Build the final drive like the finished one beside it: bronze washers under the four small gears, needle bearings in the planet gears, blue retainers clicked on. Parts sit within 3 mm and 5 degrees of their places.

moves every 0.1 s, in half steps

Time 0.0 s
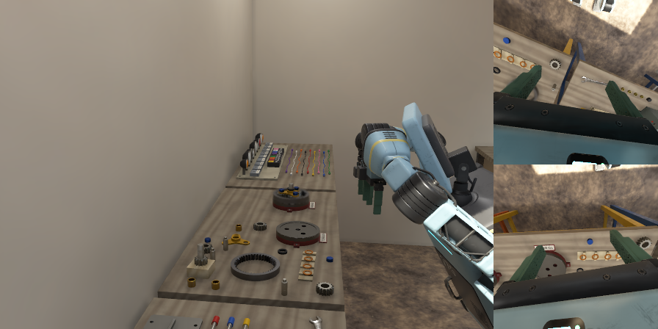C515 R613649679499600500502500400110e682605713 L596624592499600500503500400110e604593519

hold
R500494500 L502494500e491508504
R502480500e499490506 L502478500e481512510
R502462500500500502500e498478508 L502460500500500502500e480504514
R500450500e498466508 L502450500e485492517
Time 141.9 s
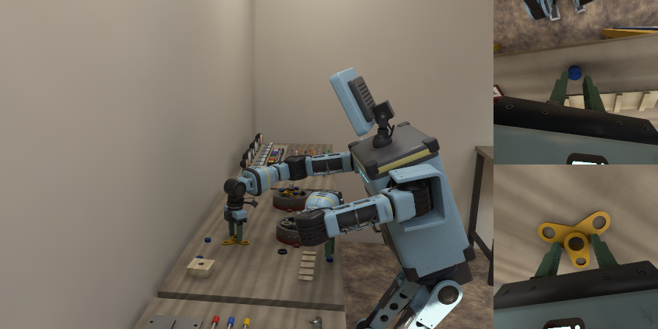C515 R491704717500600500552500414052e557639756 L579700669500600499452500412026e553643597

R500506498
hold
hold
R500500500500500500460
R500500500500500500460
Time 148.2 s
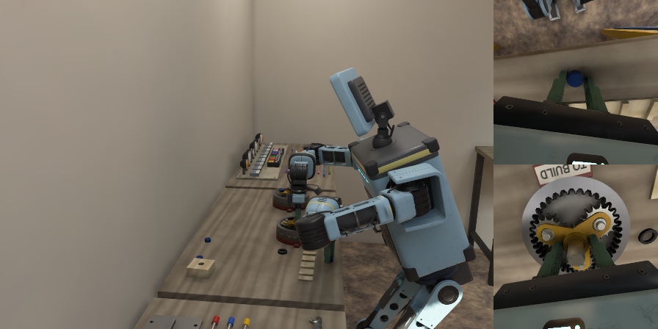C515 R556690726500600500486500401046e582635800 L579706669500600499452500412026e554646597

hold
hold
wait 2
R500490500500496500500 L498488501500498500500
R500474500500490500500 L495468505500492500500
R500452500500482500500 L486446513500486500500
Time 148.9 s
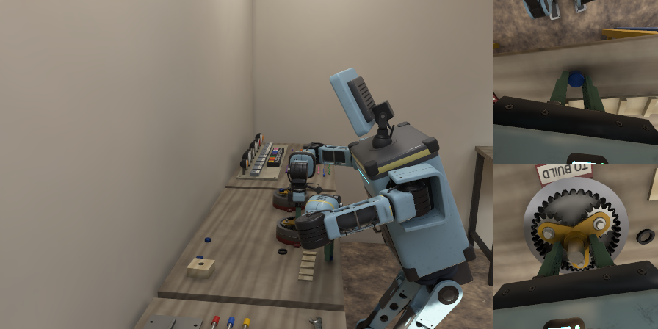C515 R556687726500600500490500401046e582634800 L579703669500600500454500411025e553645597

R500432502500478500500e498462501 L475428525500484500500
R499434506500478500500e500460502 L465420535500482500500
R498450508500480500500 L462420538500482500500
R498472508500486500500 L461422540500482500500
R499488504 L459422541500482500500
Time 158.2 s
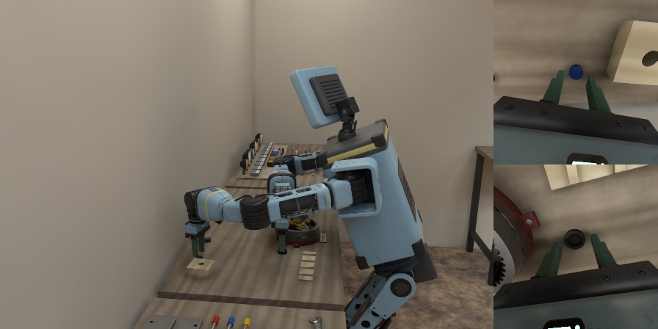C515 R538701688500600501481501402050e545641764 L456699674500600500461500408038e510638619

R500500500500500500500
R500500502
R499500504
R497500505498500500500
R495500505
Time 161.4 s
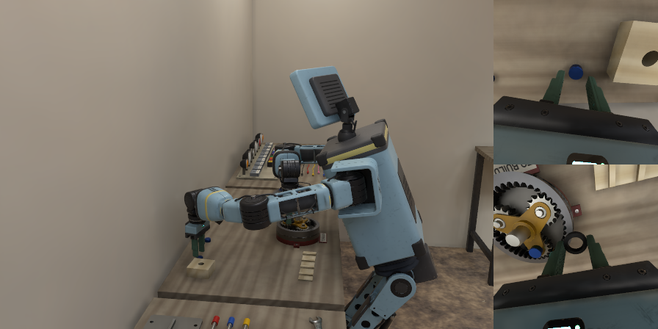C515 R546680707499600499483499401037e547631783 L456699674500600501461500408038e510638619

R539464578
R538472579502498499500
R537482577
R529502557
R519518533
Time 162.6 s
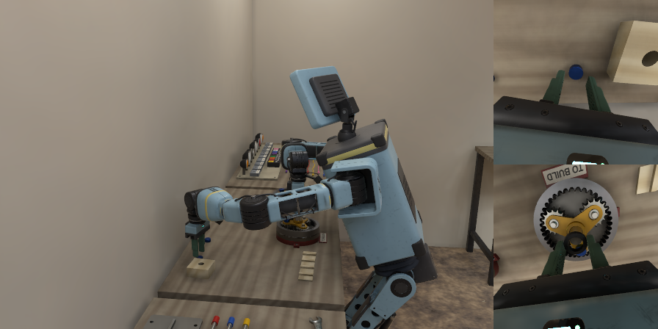C515 R556677727500600500484500401037e557630804 L456699674500600501461500408038e510638619

R500506498 L500508498
R500506500 L500508498
R500508500
R500510500 L500506500
R500510500 L500506500
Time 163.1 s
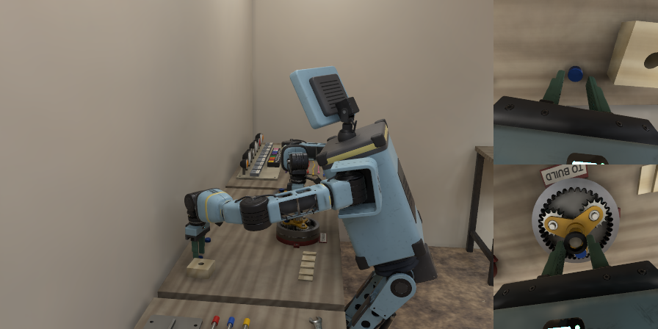C515 R556679726500600500484500401037e557631803 L456701674500600501461500408038e510639619

R500510500 L500506500
R500512500e501500502 L500506500
R500512500 L500506500
R500510500 L500506500
R500512500 L500506500
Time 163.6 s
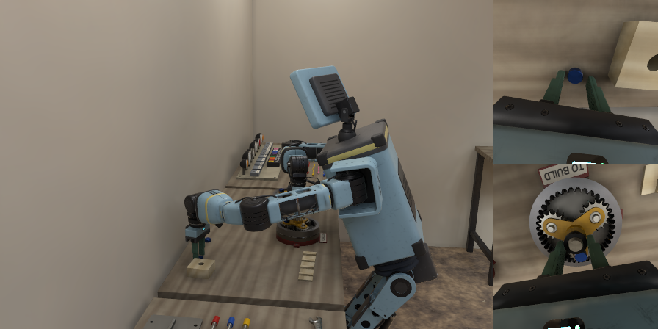C515 R556682726500600500484500401037e557632803 L456703674500600500461500408038e510640620

R498510500 L500504500
R498510500 L500504500
R498512500 L500506500
R498512500 L500506500
R498512500 L500506500
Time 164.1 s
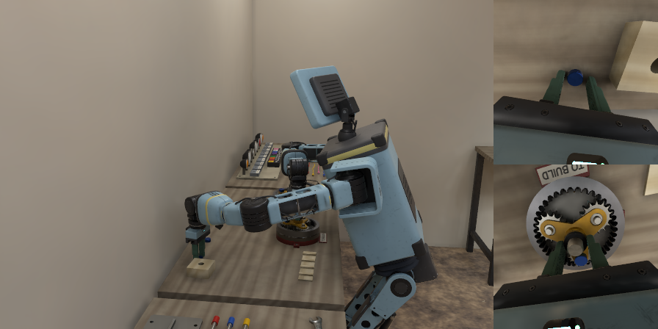C515 R556685726500600500484500401037e557634803 L456704674500600501461500408038e510640620

R500510500 L500506500
R500506500
hold
hold
R500500500500500500523 L500500500500500500462
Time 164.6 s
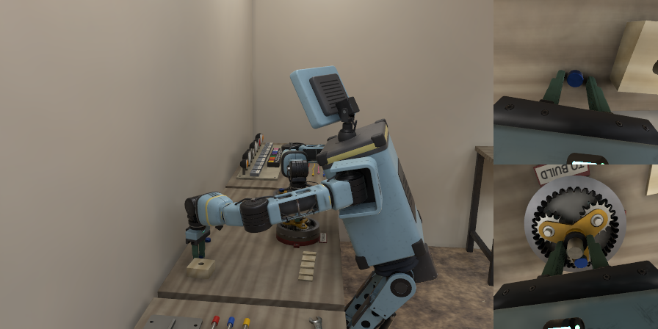C515 R556687726500600500484500401037e557635804 L456705674500600501461500408038e510641620

hold
hold
hold
hold
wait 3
R500488500 L504490501
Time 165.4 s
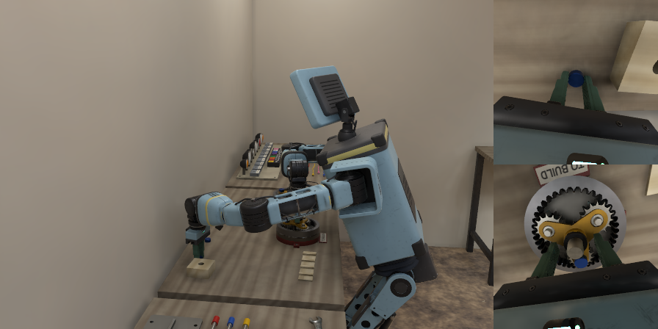C515 R556686726500600500484500401060e557635804 L456705674500600500461500408025e510641620

R500468502 L510470502500502500500
R498444510 L532454506500504500500
R496424524 L565450512500504500500
R495422546 L593460517500504500500
R491438570 L604470520500506498500e512484460
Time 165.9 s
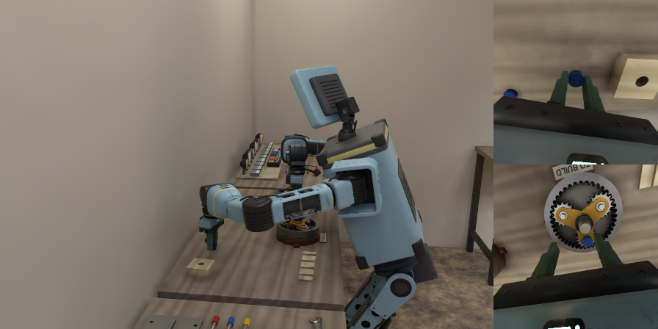C515 R555669734499600500484500401060e560626808 L472694677499600500458500409025e512637612

R489464588 L608480523
R486486598 L607484524500504498500
R485502601 L609486527500504498500
R485508603 L608486531500506498500
R485510601500500500500 L605486534
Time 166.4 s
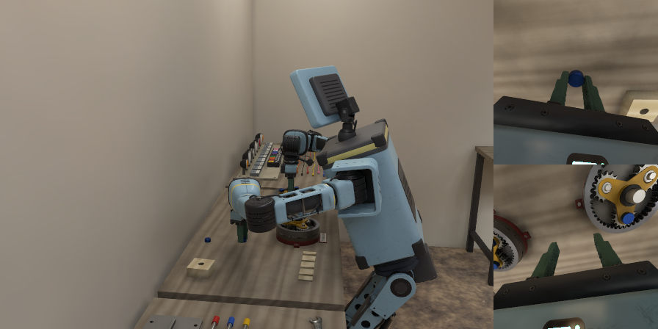C515 R551667761500600500484500401060e581626828 L501690684499600501454500411025e514635607

R486514599 L604486538499504498500
R487520585 L603486542499506498500
R491524562 L602486546500506498500e481496551
R494520533e526500511 L600484547500504498500
R497508514 L597484551500504498500
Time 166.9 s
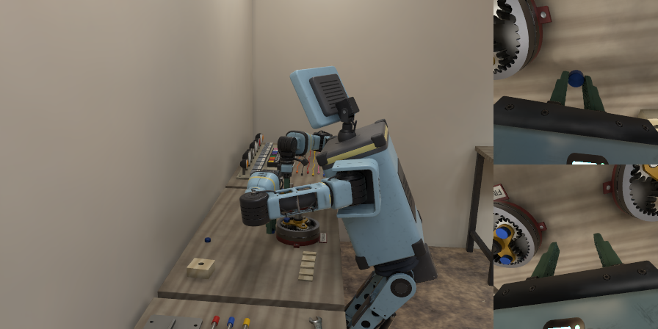C515 R548672778500600500484500401060e597629837 L528686695500600500450500413025e510635619

L594484554500504498500
L593488558500506498500
L590488559500506500500
L590490559500504500500
L578498552500504500500
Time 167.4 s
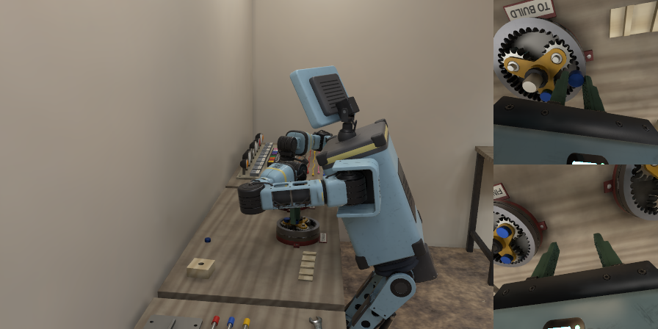C515 R548672778500600500484500401060e598628837 L553683711500600500446500416025e508635647

L556508539
L534512523500502498500
hold
hold
L500500500
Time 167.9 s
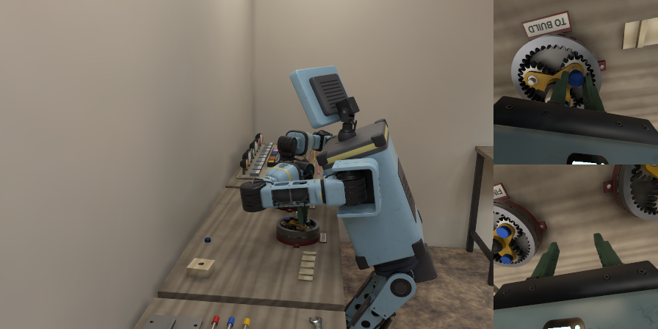C515 R548672778500600500484500401060e598628837 L559685715500600500445500416025e510637657

hold
L500502500
L500506500
L500508502
L500510502
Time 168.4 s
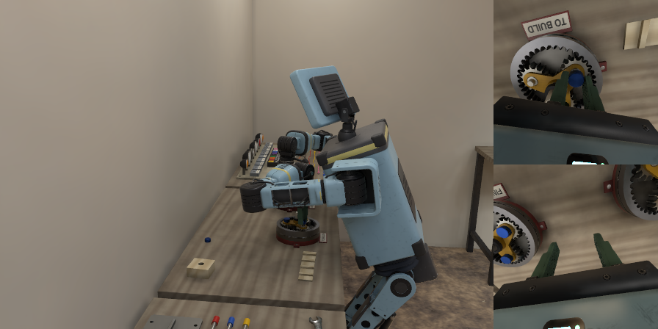C515 R548672778500600500484500401060e598628837 L559686716500600500445500416025e510638657

L502510500
L502510500
L500510500
L498510500
L500510500
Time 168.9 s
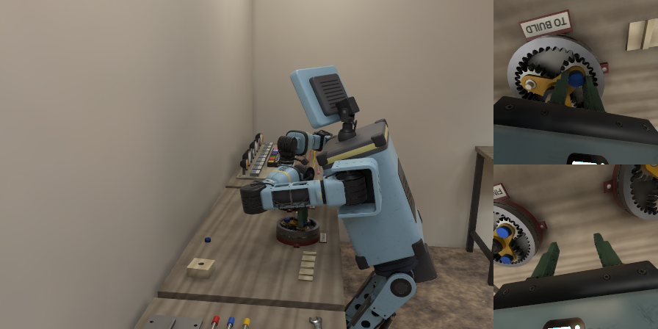C515 R548672778500600500484500401060e598628837 L559688716500600500445500416025e510639657

L500512500
L500516500
L498520500500500500500
L498500500
hold
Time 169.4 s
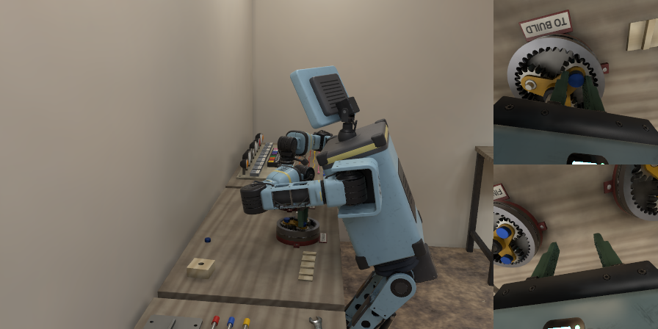C515 R549672778500600500484500401060e598628837 L559689716500600500445500416025e510640657

hold
hold
hold
hold
L500498500500500500513
hold
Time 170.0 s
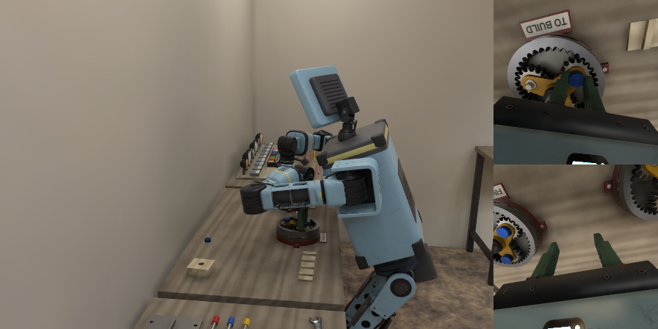C515 R548672778500600500484500401060e598628837 L559689716500600500445501416025e510640657

hold
L500500498
L500496498
L498478500
L498454501
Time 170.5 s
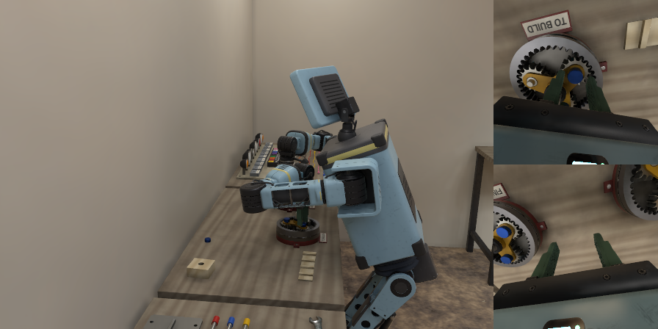C515 R548672778500600500484500401060e598628837 L559685715500600500445500416038e510638657

L492424500500498500500
L479410501
L448434502
L418474500500498500500
L397508501
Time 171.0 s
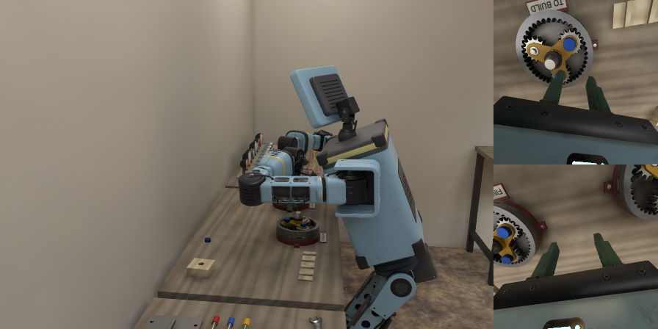C515 R549672778500600500484500401060e598628837 L546670716500600501447501415038e508629651

L390526502500498502500
L390534502
L392534502500498502500
L392536502
L392536502500498500500
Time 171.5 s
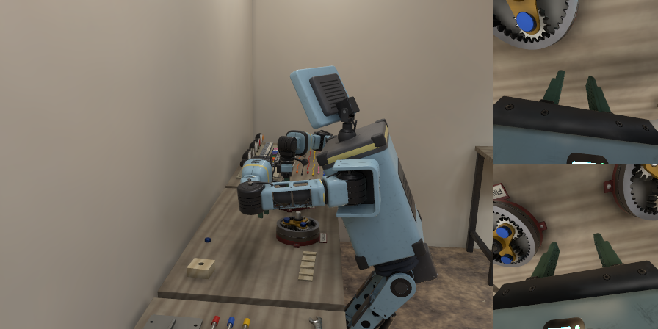C515 R549672778500600500484500401060e598628837 L516679716500600500448500415038e507633641

L392534502
L390534502501498502500
L390536502501496502500
L392536502
L392534502500498502500
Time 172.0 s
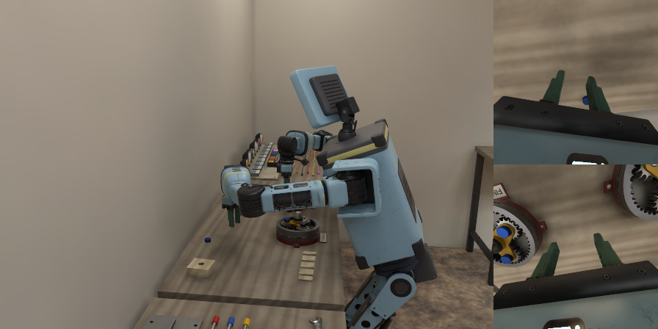C515 R548672778500600500484500401060e598628837 L487688717501600500450501413038e508636642

L394534503
L396532503500498502500
L404532505
L427534503
L452538503501498502500
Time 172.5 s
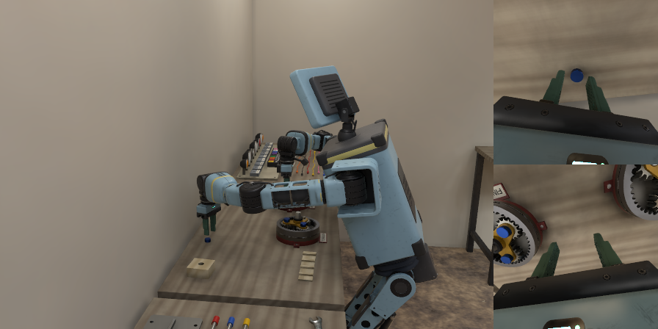C515 R548672778500600500484500401060e597628837 L463697717501600500451501413038e509638655

L477526502
L493510502
L500500502500500502500
hold
hold
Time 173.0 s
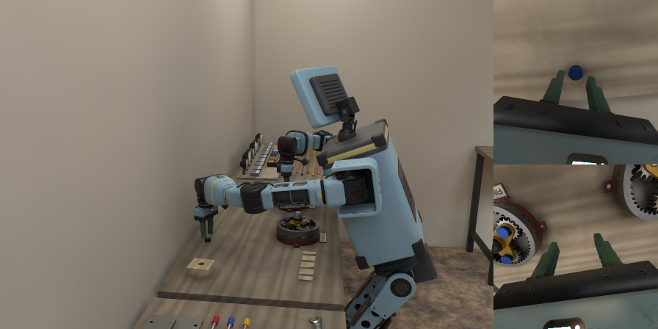C515 R548672778500600500484500401060e598628837 L461699717500600500452500412038e510639658

hold
L500506500
L500512500
L500520500
L500522500
L500520500
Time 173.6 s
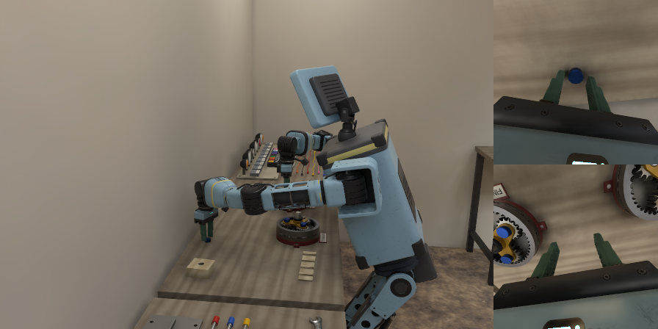C515 R548672778500600500484500401060e598628837 L461703717500600500452500412038e511641659

L500514500
L500508500
hold
hold
L500500502500500500462
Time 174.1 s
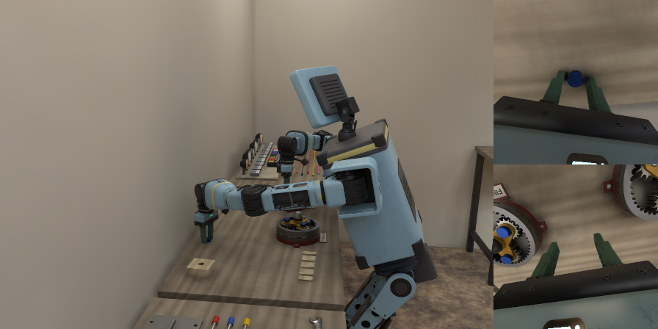C515 R548672778500600500484500401060e598628837 L461705717500600500452500412038e511642659

hold
L500500500
hold
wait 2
L500496500
L504478501500496500500
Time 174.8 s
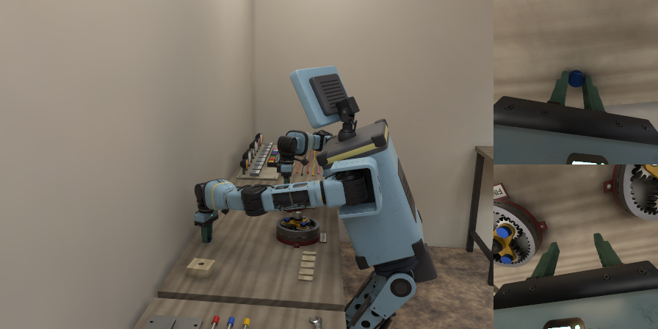C515 R548672778500600500484500401060e598628837 L461705717500600500452500412025e511642659

L510458502500492500500
L535444507500488500500
L563440511500486500500
L583448514500486498500
L595458517500486498500
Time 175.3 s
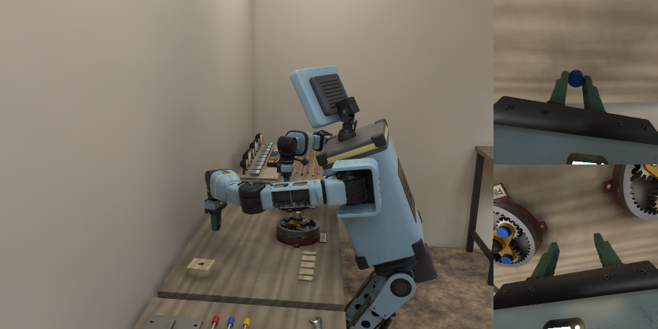C515 R548672778500600500484500401060e598628837 L471692719499600500460500408025e509637651

L600462519499486498500
L600462519499486498500
L600462519500486498500
L600462519500486498500
L600462519500486498500
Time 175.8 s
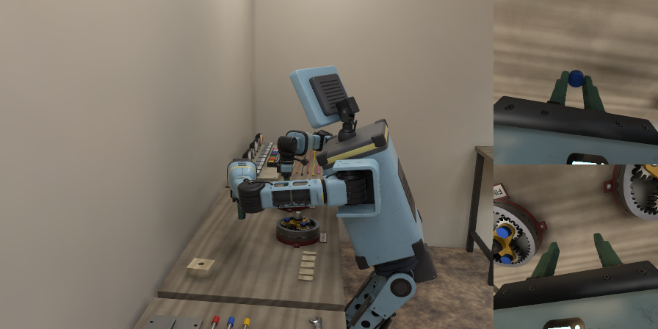C515 R548672778500600500484500401060e598628837 L497682724499600501472500404025e508634648

L600462519499486498500
L599462518499486498500
L599462518500486498500
L599462518500486500500e505474536
L599462518500486500500e506450541
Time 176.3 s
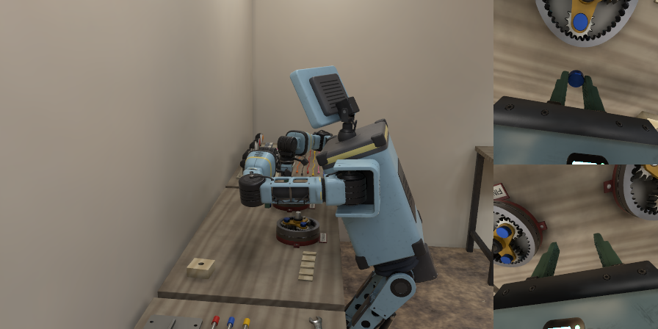C515 R548672778500600500484500401060e598628837 L524672729500600501485501401025e509630655

L599462518500486498500e509450546
L599464518499486498500e514464551
L596462520499486498500
L595470517500486500500
L581510514500486500500
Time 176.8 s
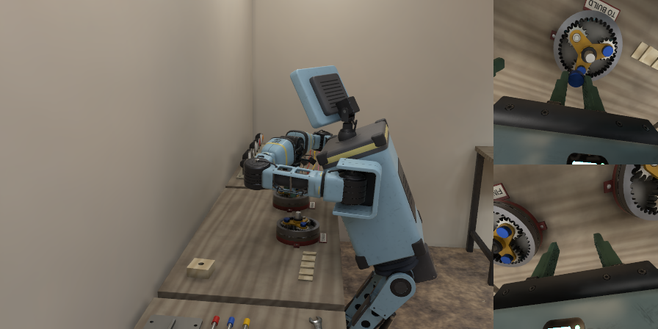C515 R549672778500600500484500401060e598628837 L553662734500600500500500400025e513619669

L561552511500486498500
L535584507500486498500
L517592504500486500500
L506580501500488500500
L502558500500492500500
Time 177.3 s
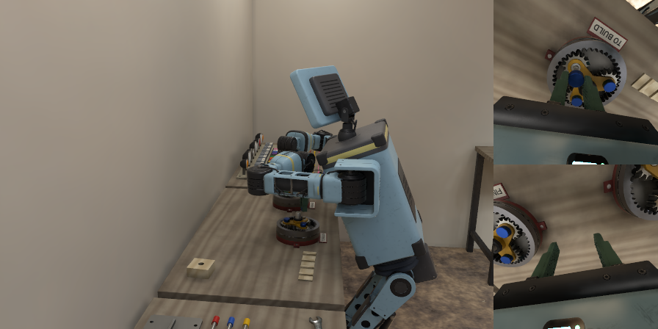C515 R548672778500600500484500401060e598628837 L563681736500600500513500401025e515629675

L500530498502496500500
hold
hold
hold
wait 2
L500504502
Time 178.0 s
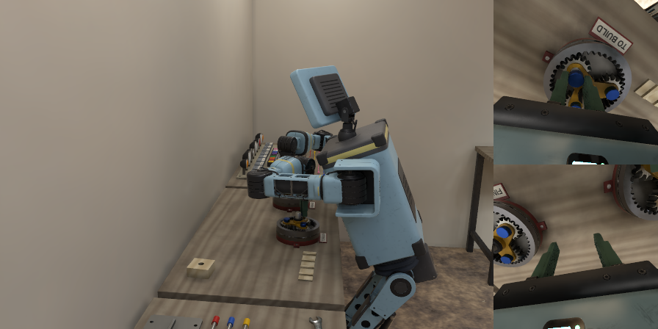C515 R548672778500600500484500401060e598628837 L563685735500600500514501401025e515632675

L500508502
L500510500
L500510500
L500510500
L500510500
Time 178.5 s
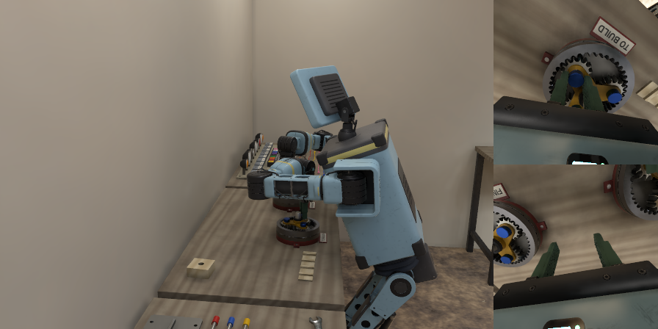C515 R548672778500600500484500401060e598628837 L563687736500600500514501401025e516633675

L500510500
L500508500
L500510500
L500514500
L498518500
L498522500
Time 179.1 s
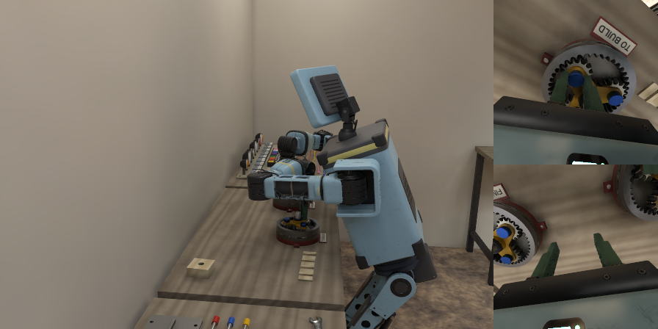C515 R549672778500600500484500401060e598628837 L563689736500600501514501401025e516634675

L500500500
hold
hold
hold
hold
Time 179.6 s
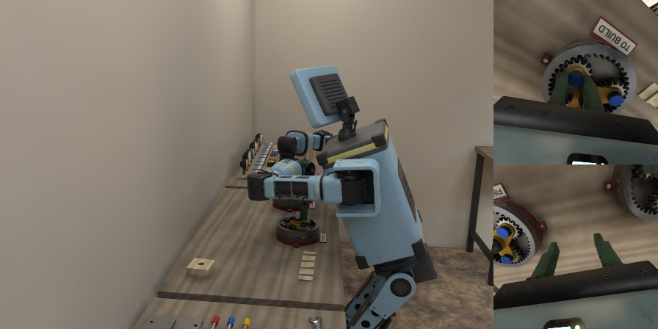C515 R549672778500600500484500401060e598628837 L563689736500600500514500401025e516634675

hold
L500498500500500500535
hold
hold
hold
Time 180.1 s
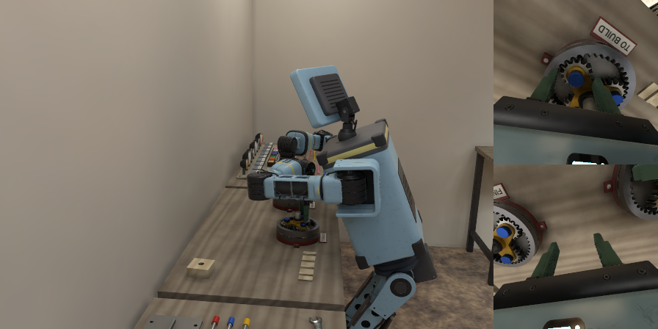C515 R548672778500600500484500401060e598628837 L563689736500600500514501401060e516633675

hold
hold
L498496500
L499478498
L499456494
L501436478
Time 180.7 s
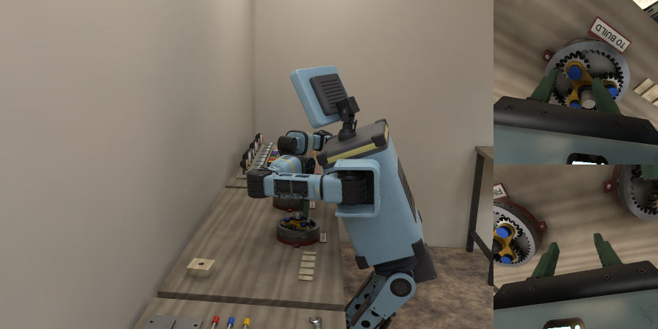C515 R548672778500600500484500401060e598628837 L562684735500600501514501401060e515631674

L502426457
L500438432498498500500
L501458414
L494476406
L484488405
